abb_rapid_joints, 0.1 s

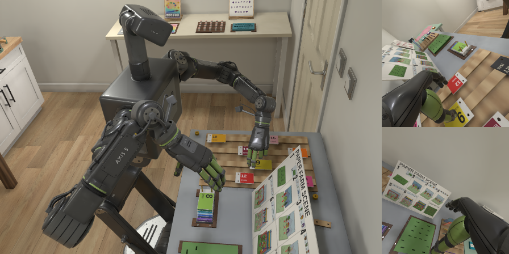R joints 120 86 -70 137 100 -99 51, 302 -308 420, 0 0 -100, 100 0 0, 96, tips 15 -12 123, 21 106 124, 4 106 125, -13 107 122, -28 104 102. L joints 44 50 -60 107 90 -65 -51, 387 138 84, 0 -1 -100, 5 100 -1, 66, tips 15 -6 124, 24 -87 125, 6 -87 125, -10 -40 66, -21 -39 59. Torso joints 473. Base. Camera 506 -874 1069, -27 73 -63, 95 30 -7
T_ROB_R: MoveAbsJ [119.9,86.4,-69.6,136.8,99.6,-99.4,51.2], vmax, fine, tool0;
T_ROB_R: g_MoveTo 96.0;
T_ROB_R: Set_thumb [15.0,-12.0,123.1];
T_ROB_R: Set_index [21.1,105.6,124.2];
T_ROB_R: Set_middle [4.0,106.3,125.3];
T_ROB_R: Set_ring [-12.5,106.7,121.6];
T_ROB_R: Set_little [-28.1,104.4,102.2];
T_ROB_L: MoveAbsJ [44.1,50.3,-59.5,106.7,89.7,-64.7,-50.6], vmax, fine, tool0;
T_ROB_L: g_MoveTo 65.5;
T_ROB_L: Set_thumb [15.2,-6.4,124.1];
T_ROB_L: Set_index [24.0,-87.0,125.3];
T_ROB_L: Set_middle [5.9,-86.9,125.3];
T_ROB_L: Set_ring [-9.8,-40.0,66.1];
T_ROB_L: Set_little [-21.3,-39.5,59.2];
Set_torso [473.5];
Set_base [0.0,0.0,0.0];

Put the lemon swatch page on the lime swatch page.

T_ROB_R: MoveAbsJ [119.9,86.3,-69.6,136.8,99.5,-99.4,51.2], vmax, fine, tool0;
T_ROB_L: MoveAbsJ [42.0,52.7,-60.1,103.4,88.2,-58.2,-48.4], vmax, fine, tool0;
T_ROB_L: g_MoveTo 65.4;
T_ROB_L: Set_thumb [15.4,-6.5,124.1];
T_ROB_L: Set_index [23.9,-86.8,125.3];
T_ROB_L: Set_middle [5.8,-86.7,125.3];
T_ROB_L: Set_ring [-9.9,-40.3,65.7];
T_ROB_L: Set_little [-21.5,-39.9,58.7];
Set_base [0.0,0.1,0.0];
